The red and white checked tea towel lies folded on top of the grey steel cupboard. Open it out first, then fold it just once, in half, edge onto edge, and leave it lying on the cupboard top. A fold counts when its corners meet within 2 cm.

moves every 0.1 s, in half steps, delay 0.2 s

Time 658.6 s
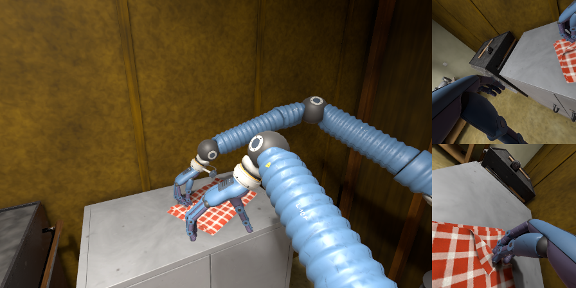C520 R469635447502600500402502482000t514531644i523543643m507546642r490542638e606549484 L501599363500600500600500500116t515527639i523389642m506389642r490388637e557583248

hold
R503494496501500497500
hold
hold
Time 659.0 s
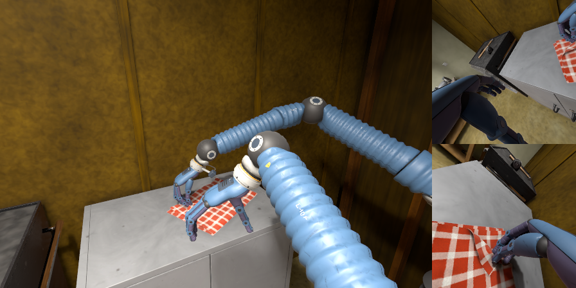C520 R469635447503600501402503482000t514531644i523543643m507547642r490542638e605549483 L501599363500600500600500500116t515527639i523389642m506389642r490388637e557583248

R502496499
hold
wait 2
R506482499
R512466500
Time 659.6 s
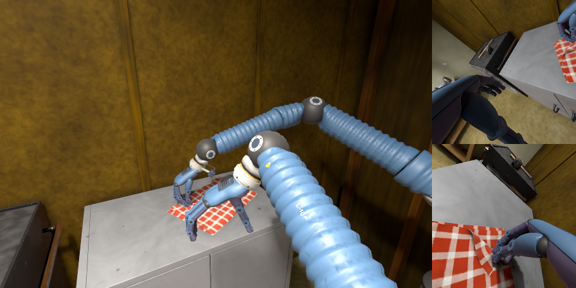C520 R469635447504600501402504482000t514531644i523543643m507547642r490542638e605549483 L501599363500600500600500500116t515527639i523389642m506389642r490388637e557583248

R522450499
R534444499500502500500
R543442499499508503500
R549448498500512504500
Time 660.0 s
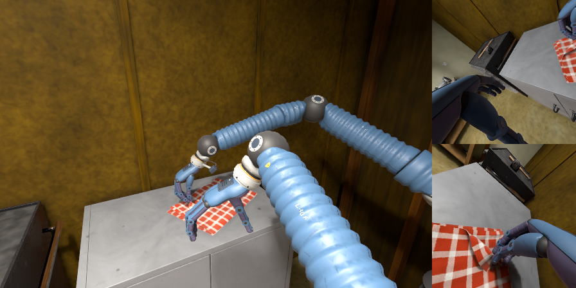C520 R471630447504600501402504482000t514531644i523543643m507547642r490542638e608547484 L501599363500600500600500500116t515527639i523389642m506389642r490388637e557583248

R544460496501512506500
R535474496500510504500
R521488497
R508494498
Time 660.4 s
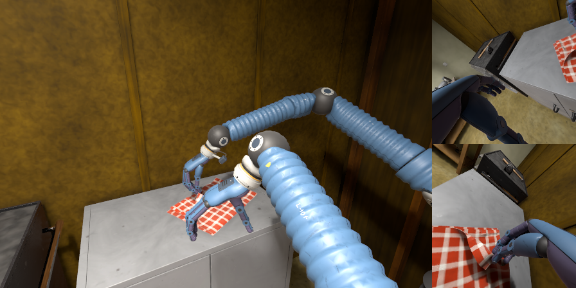C520 R481620447500600501401501490000t514531644i523543643m507547642r490542638e619538487 L501599362500600500600500500116t515527639i523389642m506389642r490388637e557583247

hold
hold
hold
R513484495500502500500
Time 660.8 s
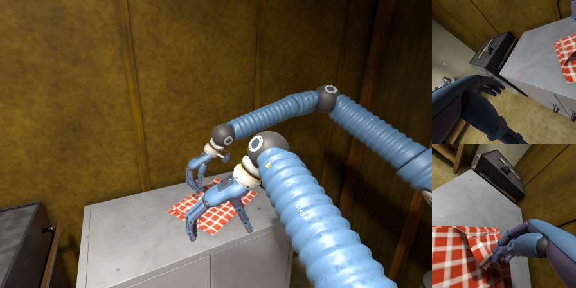C520 R482619447500600500400500491000t514531644i523543643m507547642r490542638e620538488 L500599363500600500600500500116t515527639i523389642m506389642r490388637e557583248

R527474491500506500500
R550462488500512500500
R571454483500516500500
R587456479500520500500e558454502 L503496498
